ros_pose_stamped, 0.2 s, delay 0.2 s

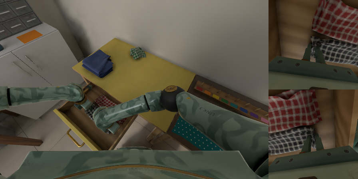R 284 131 675, 1 1 -100, -60 -80 -1, 15. L 408 298 675, 1 0 -100, -59 -80 0, 15. Base. Head 0 58. Camera 157 0 1304, 53 0 -85, 0 -100 0
right_pose: {position: {x: 0.2841, y: 0.1309, z: 0.6746}, orientation: {x: -0.949, y: 0.315, z: -0.003, w: 0.005}}
right_gripper: {position: 0.0154}
left_pose: {position: {x: 0.4083, y: 0.2977, z: 0.6746}, orientation: {x: -0.950, y: 0.313, z: -0.002, w: 0.001}}
left_gripper: {position: 0.0154}
base: {forward: 0.0000, left: 0.0000, turn_left: 0.000}
head: {pan: -0.001, tilt: 1.011}

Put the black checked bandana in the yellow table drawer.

right_pose: {position: {x: 0.2810, y: 0.1271, z: 0.6740}, orientation: {x: -0.949, y: 0.315, z: -0.004, w: 0.000}}
right_gripper: {position: 0.0253}
left_pose: {position: {x: 0.4118, y: 0.3017, z: 0.6739}, orientation: {x: -0.950, y: 0.313, z: -0.002, w: 0.001}}
left_gripper: {position: 0.0254}
